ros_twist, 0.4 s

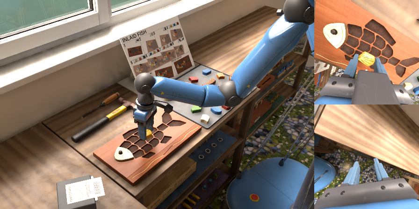R 442 -292 200, 47 -10 -87, 64 -65 42, 42. L 323 646 75, 0 -1 -100, 49 -87 1, 48. Base. Camera -441 1143 876, 66 -47 -59, -58 -82 1

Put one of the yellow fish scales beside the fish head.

right_twist: {linear: {x: 0.000, y: 0.000, z: 0.000}, angular: {x: 0.00, y: 0.00, z: 0.00}}
right_gripper: {position: 0.042}
left_twist: {linear: {x: -0.082, y: 0.132, z: -0.042}, angular: {x: 0.01, y: 0.00, z: -0.02}}
left_gripper: {position: 0.038}
cmd_vel: {linear: {x: 0.000, y: 0.000}, angular: {z: 0.000}}
